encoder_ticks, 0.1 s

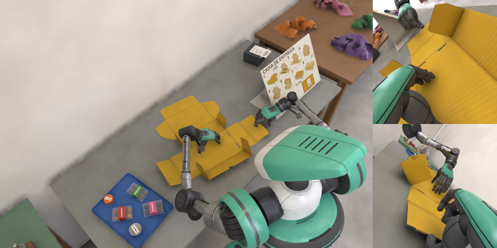R joints 40 42 -23 66 113 -86 -89, 517 -243 27, 4 49 -87, 6 87 49, 31, tips 15 15 107, 16 77 108, 7 44 75, -10 40 66, -22 39 59. L joints 53 19 -40 73 73 -79 -60, 551 46 15, 3 -3 -100, -3 100 -3, 96, tips 16 10 122, 21 -105 125, 5 -104 126, -12 -107 122, -28 -104 102. Torso joints 232. Base. Camera -263 486 1378, 58 -23 -78, -46 -89 -7
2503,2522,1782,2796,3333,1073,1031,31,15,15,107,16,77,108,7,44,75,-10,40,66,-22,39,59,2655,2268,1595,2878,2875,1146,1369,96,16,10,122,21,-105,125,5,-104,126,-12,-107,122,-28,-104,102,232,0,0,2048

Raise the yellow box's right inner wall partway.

2508,2510,1773,2787,3326,1077,1030,29,16,17,106,16,77,108,7,44,75,-10,40,66,-21,39,59,2658,2262,1579,2855,2856,1145,1371,85,18,7,124,21,-106,125,2,-97,128,-13,-107,121,-28,-105,102,231,0,0,2048
